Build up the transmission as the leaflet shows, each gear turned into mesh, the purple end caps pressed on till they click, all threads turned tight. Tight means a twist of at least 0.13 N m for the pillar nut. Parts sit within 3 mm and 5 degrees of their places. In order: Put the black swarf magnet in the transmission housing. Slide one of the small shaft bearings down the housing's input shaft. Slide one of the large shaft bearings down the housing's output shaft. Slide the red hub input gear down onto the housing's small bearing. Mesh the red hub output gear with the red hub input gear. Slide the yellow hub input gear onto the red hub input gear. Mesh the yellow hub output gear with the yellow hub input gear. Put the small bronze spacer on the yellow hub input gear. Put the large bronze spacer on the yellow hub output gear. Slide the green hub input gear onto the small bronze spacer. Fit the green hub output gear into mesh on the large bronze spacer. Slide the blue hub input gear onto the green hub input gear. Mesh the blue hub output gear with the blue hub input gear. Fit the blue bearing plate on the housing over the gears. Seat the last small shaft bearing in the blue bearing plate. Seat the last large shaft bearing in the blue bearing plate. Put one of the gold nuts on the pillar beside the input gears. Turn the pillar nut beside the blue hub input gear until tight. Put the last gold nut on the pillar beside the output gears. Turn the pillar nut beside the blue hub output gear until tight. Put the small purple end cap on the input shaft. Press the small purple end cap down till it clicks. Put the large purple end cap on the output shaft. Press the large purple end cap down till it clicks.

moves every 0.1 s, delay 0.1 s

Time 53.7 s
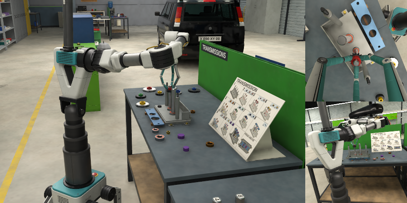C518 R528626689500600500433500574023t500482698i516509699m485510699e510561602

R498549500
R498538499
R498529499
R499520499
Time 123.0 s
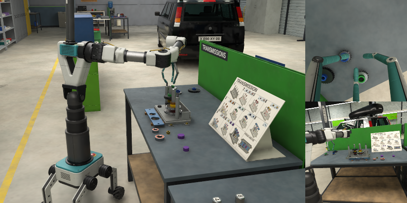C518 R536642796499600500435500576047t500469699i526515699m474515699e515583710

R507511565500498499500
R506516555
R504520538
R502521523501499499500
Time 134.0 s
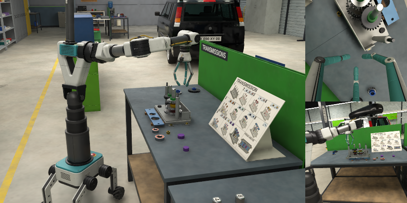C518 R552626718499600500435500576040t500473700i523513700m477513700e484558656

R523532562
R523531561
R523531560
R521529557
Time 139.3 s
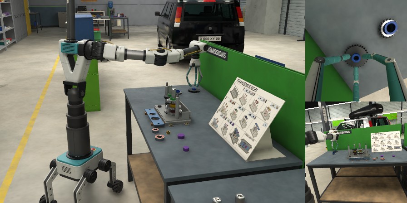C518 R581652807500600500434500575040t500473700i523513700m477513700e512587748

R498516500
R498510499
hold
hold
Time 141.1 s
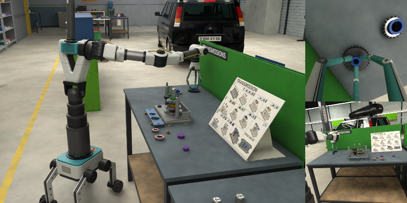C518 R581658807500600500434500575023t500482698i515509698m484509698e512589748

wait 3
R496485495
R493472489
R487462474t500522492i471483487m530483487
R481458460t500525490i467481484m533481484
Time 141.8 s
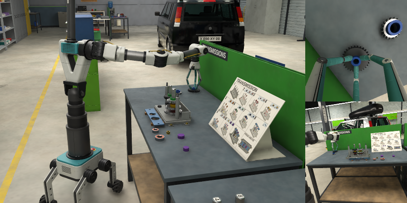C518 R580656806500600499434500575023t500482698i515509698m484509698e512589746

R475459447t500528489i463479481m537479481
R473462440t500529488i462478480m539478480
R471465438
R471467436
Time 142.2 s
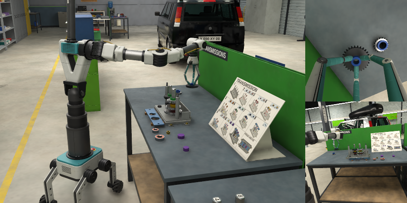C518 R574644791501600500434501575022t500483698i515509698m485510698e510584727

R470468436
R471468436
R470468437e470467444
R471468437t500528489i461478479m538476480e467468448
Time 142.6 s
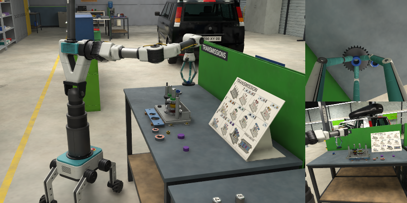C518 R565635770501600500434501575022t500483697i515509698m485510698e503573705

R471468437e464471451
R471469436e462475454
R471468437e460478457
R471469437e459481460
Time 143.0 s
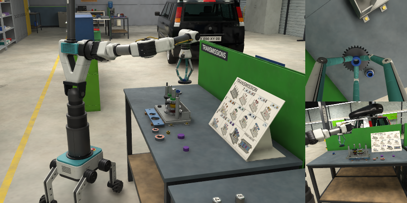C518 R554624747501600500434501575022t500483697i515509698m484510698e487561684

R471469437e458484463
R470469437e456486465
R470470436m539478479e456489468
R470471436e456491471
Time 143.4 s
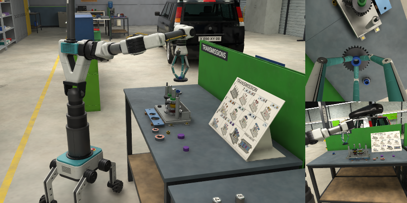C518 R546617729500600500434500575022t500483697i515509698m484509698e475556674

R470476435e455494473
R470481434e455497475
R471488436
R473494441
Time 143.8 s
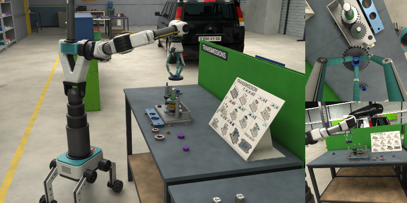C518 R536609708500600500434500575022t500483697i515509698m485510698e459554664

R477499452
R483501465
R490500480
hold
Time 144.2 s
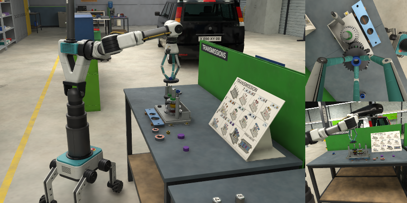C518 R529609691500600500434500575022t500483697i515509698m485510698e446554658

R498497499
hold
hold
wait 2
R499497503
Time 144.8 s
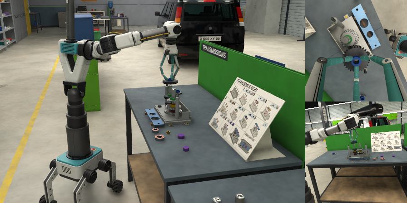C518 R528610688500600500434500575022t500483697i515509698m485510698e444554658

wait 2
R499496502
hold
Rt500527490i460479479m539477479
hold
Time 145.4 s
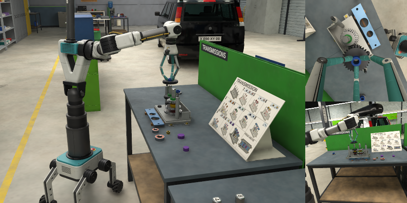C518 R528610689500600500434500575022t500483697i515509698m485510698e444554658

R499499501
R500505501
R500511501e505511499
R500515501
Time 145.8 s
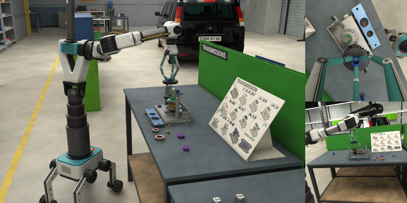C518 R528610689500600500434500575022t500483697i514510698m484510698e445554658

R499518501
R499522500
R499525501500499500500
R499524501
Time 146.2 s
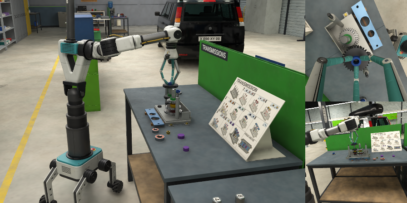C518 R528618689500600500434500575022t500483697i514510698m484510698e444558657

R499519501
R499515501
R499512501t500516495i477487490m523488490
R499506501t500501500i498499500m502499500
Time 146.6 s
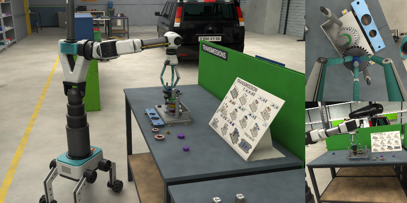C518 R528626689500600500433500574022t500483698i514510698m484510698e444561656

R499500501t500499500i501500500m499500500
Rt500499500i501501500m499500500
Rt500499499i501501499m499501499
Rt500498500i501501500m499501500
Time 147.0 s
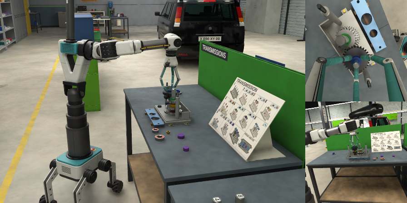C518 R528627689500600500433500574028t500480698i517511699m482511699e444561656

Rt500497500i502501500m498502500
Ri503502500m497501500
R499499501t500497500i504502500m497501500
Rt500497501
Ri502500501m498501501
R499500501
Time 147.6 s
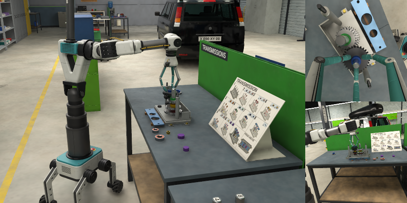C518 R528627689500600500433500574038t500475699i522513699m478513699e444561656

Rt500499501
Ri501500500
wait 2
R500485501e506500502
R500472504t500497500i502502500m497501500
R501461511t500496500i503502500m496502500
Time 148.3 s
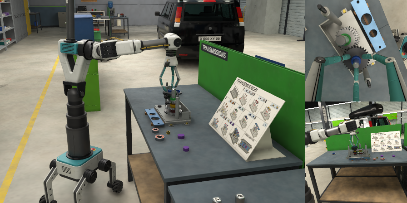C518 R528625689500600500433500574040t500473700i523513699m477513700e444561656

R502461522i503502500
R506470539
R509481554e535493516
R511494565500500500500e542499519
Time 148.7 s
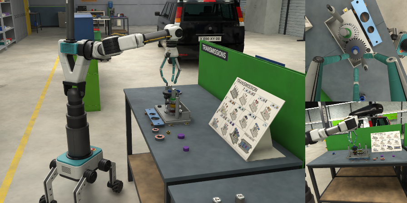C518 R530614696500600500433500574048t500470700i526515700m474515700e448556659

R512503570e545503521
R512512571e547506524
R511519571
R511524569
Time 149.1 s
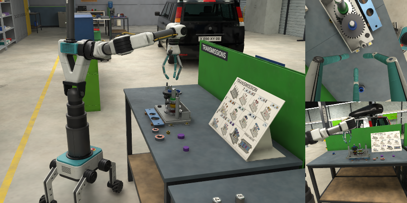C518 R534615719500600500433500574048t500470700i526515700m473515700e461555665

R511526569
R511526568
R511526568e546517537
R510527567e545522539
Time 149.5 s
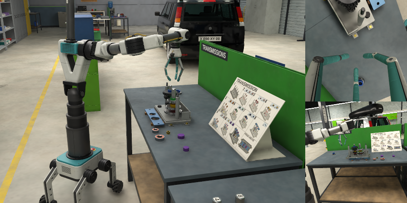C518 R539624741500600499433500574048t500470700i526515700m473515700e476558674

R510526568
R511526568
R511526568
R510527567
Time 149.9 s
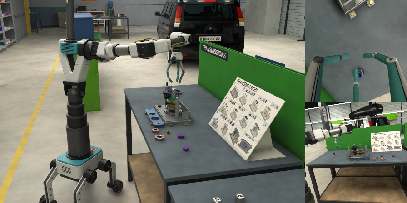C518 R543633763499600500433500574048t500470700i526515700m473515700e491565688

R510527566
R509530559
R508532551
R505531536
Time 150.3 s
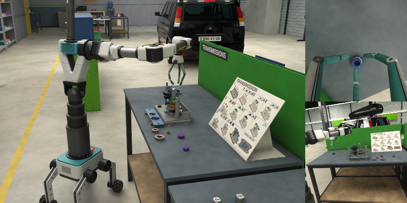C518 R547643784499600499433500574048t500470700i526515700m473515700e503574705

R502527521
R500517509
R499508503
hold
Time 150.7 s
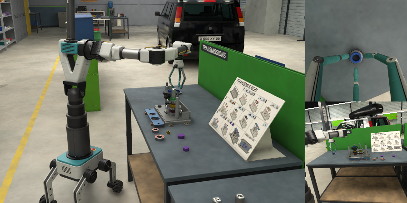C518 R549651792500600500433500574048t500470700i526515700m473515700e506579713

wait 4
R498498499
R498498498
hold
hold
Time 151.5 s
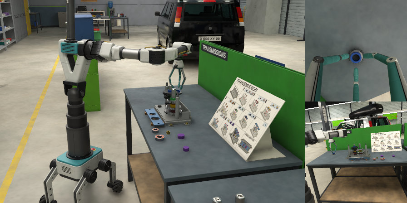C518 R549652792500600500433500574048t500470700i526515700m473515700e506579713

R498498499
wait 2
R499506500
R499513500
R499518500
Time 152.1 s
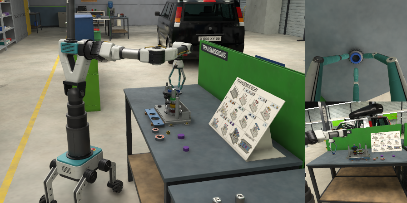C518 R548652792500600500433500574048t500470700i526515700m473515700e506579713

R498516499
R498510499
hold
hold
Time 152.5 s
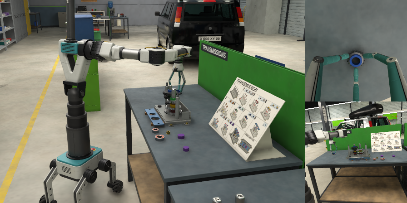C518 R548658792500600500433500574048t500470700i526515700m473515700e506580713

R499499500t500503500i498498500m503499500
Rt500509500i493496500m507496500
Rt500503499i497498499m503498499
Rt500505498i492496498m509495497
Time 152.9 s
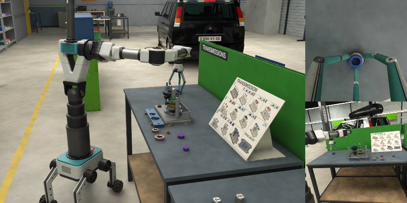C518 R548658792500600500433500574039t500475700i522513699m476514700e506580713

hold
Rt500508499i491495498m510494498
Rt500509498i490494497m510494498
Rt500509498i489493497m511494498
Rt500510497i488492496m512493496
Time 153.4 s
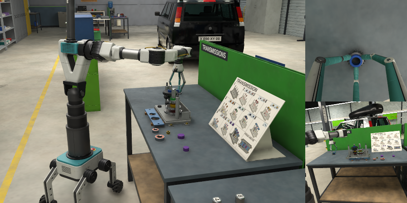C518 R548658792500600500433500574032t500477699i520511698m481511698e506580713

Rt500511497i486492496m513492496
Rt500512497i485491495m514491495
R498493500t500513496i483490494m516490494
R499483501t500514496i482490494m517490494
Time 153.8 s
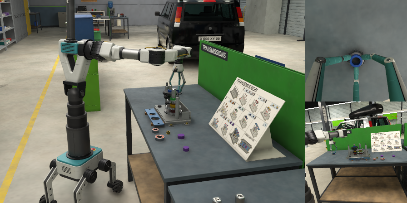C518 R548658792500600500433500574032t500478698i519511698m481511698e506580713

R499472506500498500500t500515495i481489493m519489493
R500465514500495500500t500516495i479488492m520488492
R499465520500493500500t500517495i478487492m521487492
R500470522500492500500t500517495i477486491m523486491
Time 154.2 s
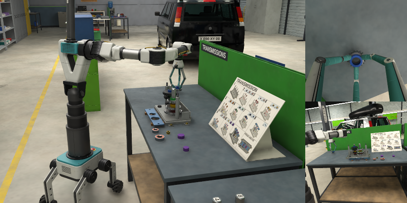C518 R549650794500600500431500572031t500478698i519511698m481512698e507580714

R500479517500493500500t500518494i475485490m524485490
R499487511t500520494i474484490m526485490
Ri473484489m527484489
Rt500522493i472483488m528483488
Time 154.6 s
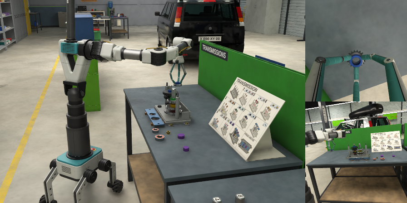C518 R549645800499600500426500567031t500478698i519511699m481511698e509582720

hold
hold
B497498495
B487490481
B474480463
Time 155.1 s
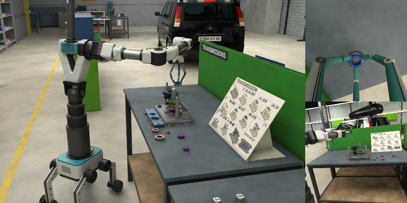C518 R549644799500600500426500567030t500478698i519511698m481511698e509582720

B464472450
B463471447
B469476455
B481486472
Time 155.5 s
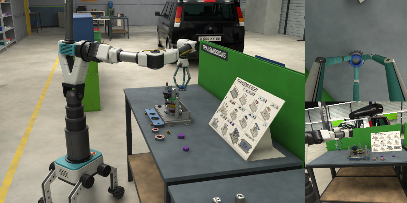C518 R556645754499600501436499577030t500478698i519511698m481511698e503582678

B490493485
B490488480
B483475464
B476463450
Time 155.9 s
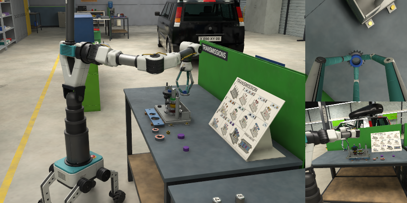C518 R556645740499600500440500580030t500479698i519511698m481511698e501582670

B474459448
R505504493 B478464456
B487479474
hold
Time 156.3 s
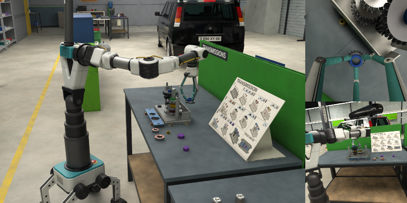C518 R561645695499600501452499588030t500478698i519511698m481511698e495582635

hold
hold
hold
hold
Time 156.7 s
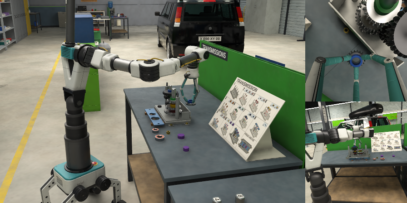C518 R559644693500600500453500588030t500478698i519511698m481511698e494582632

hold
hold
hold
hold
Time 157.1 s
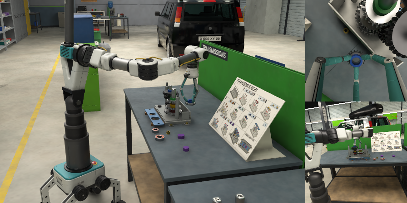C518 R560644692499600500453500588030t500478698i519511698m481511698e494582631

hold
hold
hold
R498495500
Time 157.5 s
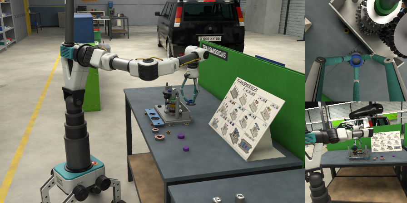C518 R560644692500600500453500588030t500478698i519511698m481511698e494582631

R497484499t500521493i471484487m529483487
R494470497500499500500
R488453492500497500500
R481441487500496500500
